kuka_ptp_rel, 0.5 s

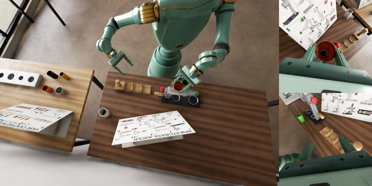R joints -37 41 64 123 -96 87 -75, 325 -440 149, 65 54 -53, 63 -77 0, 80. L joints 73 -10 -44 81 79 -100 -151, 546 -169 231, 30 -65 -70, -91 -42 0, 56. Torso joints 298. Base. Camera 755 -393 949, -29 0 -96, 19 98 -5

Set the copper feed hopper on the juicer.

R: PTP_REL {A1 -0.04, A2 -0.07, A3 0.09, A4 0.05, A5 0.02, A6 0.05, A7 -0.04}
L: PTP_REL {A1 0.64, A2 -0.23, A3 0.04, A4 -0.32, A5 0.48, A6 -0.56, A7 0.43}
L: GRIP(77.6)
